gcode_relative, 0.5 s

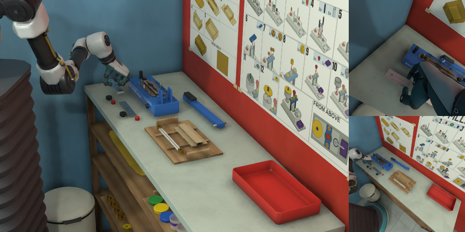R 539 -319 39, 5 24 -97, 51 -84 -18, 12, tips 17 28 107, 18 65 108, 6 45 63, -10 42 56, -22 42 51. Base. Camera -1475 -768 859, 90 9 -42, 10 -99 0

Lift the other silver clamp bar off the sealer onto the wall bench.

G91 G1 X-0.9 Y0.1 Z-27.2 A0.0 B0.0 C0.0 S0.0
